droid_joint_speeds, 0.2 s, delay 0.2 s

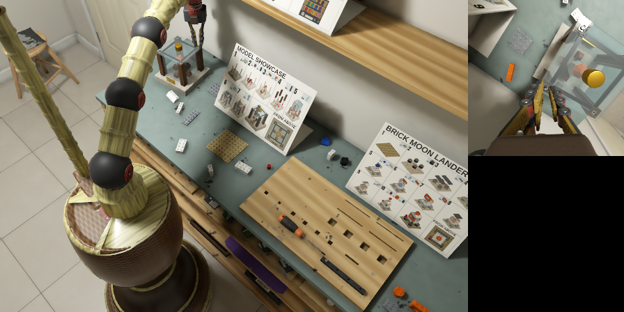R joints -37 53 9 43 0 76 167, 679 490 188, 0 0 -100, -76 65 0, 14. Torso joints 212. Base. Camera -65 -753 1298, 35 47 -81, 79 -61 -1

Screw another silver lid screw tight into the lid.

[-0.02, -0.13, 0.07, 0.14, -0.03, -0.12, -2.21, 0.89, 0.000, 0.000, 0.000, 0.00]
